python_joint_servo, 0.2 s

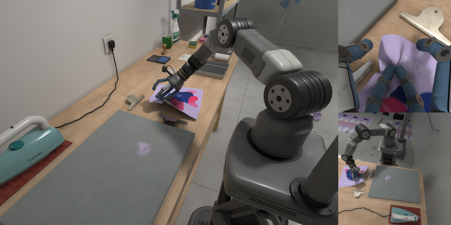R joints 45 68 69 59 55 11, 485 -237 73, 56 44 -70, 5 -86 -50, 43, tips 0 -48 123, 47 0 123, 0 9 124, -9 0 124. Torso joints 328. Camera 140 502 585, 30 -74 -60, -92 -40 3
arm.servo_j([0.787, 1.192, 1.197, 1.034, 0.968, 0.185])
arm.gripper.move(0.043)
arm.move_thumb(0.000, -0.048, 0.123)
arm.move_index(0.047, 0.000, 0.123)
arm.move_middle(0.000, 0.009, 0.124)
arm.move_ring(-0.009, 0.000, 0.124)
torso.move(0.328)

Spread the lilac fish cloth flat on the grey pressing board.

arm.servo_j([0.781, 1.153, 1.288, 1.059, 0.948, 0.127])
arm.gripper.move(0.041)
arm.move_index(0.048, 0.000, 0.123)
arm.move_middle(0.000, 0.006, 0.123)
arm.move_ring(-0.007, 0.000, 0.123)
